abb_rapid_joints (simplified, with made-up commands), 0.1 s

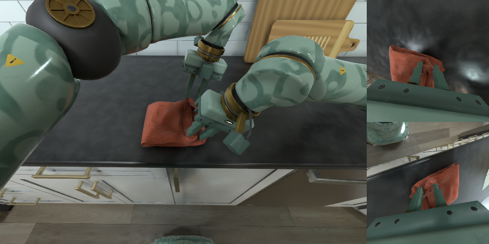R joints 99 39 -76 134 -120 87 -108, 395 -36 221, 14 47 -87, 0 88 48, 26. L joints 122 -17 -117 43 -101 124 10, 548 -31 222, -12 28 -95, 0 -96 -28, 27. Torso joints 229. Base. Head 0 50. Camera 192 0 507, 64 0 -77, 0 -100 0
T_ROB_R: MoveAbsJ [99.1,39.5,-75.7,133.8,-119.7,86.7,-107.9], v10, fine, tool0;
T_ROB_R: g_MoveTo 26.4;
T_ROB_L: MoveAbsJ [122.2,-16.6,-117.0,43.5,-101.4,124.3,10.4], v10, fine, tool0;
T_ROB_L: g_MoveTo 26.7;
Set_torso [228.6];
Set_base [0.0,0.0,0.0];
Set_head [0.0,50.0];

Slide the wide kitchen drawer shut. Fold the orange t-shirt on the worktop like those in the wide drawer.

T_ROB_R: MoveAbsJ [100.9,39.5,-76.2,133.5,-118.8,88.7,-108.9], v80, fine, tool0;
T_ROB_L: MoveAbsJ [122.2,-15.4,-114.7,44.7,-100.8,122.1,12.6], v100, fine, tool0;
Set_base [0.0,-0.1,0.0];
